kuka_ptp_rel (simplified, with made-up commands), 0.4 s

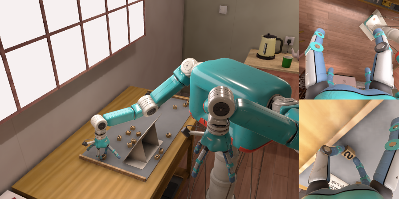R joints 41 23 -3 54 24 -94 145, 548 -384 32, 0 0 -100, -82 -58 0, 33, tips 0 -23 123, 96 0 108, 0 23 123, -98 0 106. L joints 94 68 -59 88 -74 112 -45, 464 319 461, 0 0 -100, 0 -100 0, 126, tips 0 73 123, 73 0 123, 0 -73 123, -73 0 123. Torso joints 530. Base. Camera 957 747 1043, -47 -73 -49, -84 54 -2

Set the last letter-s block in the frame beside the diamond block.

R: PTP_REL {A1 0.02, A2 -0.05, A3 -0.02, A4 -0.11, A5 -0.03, A6 0.09, A7 0.00}
R: GRIP(22.3)
R: SET_thumb({thumb_x 0.0, thumb_y 5.6, thumb_z -0.1})
R: SET_middle({middle_x 0.0, middle_y -6.7, middle_z 0.3})
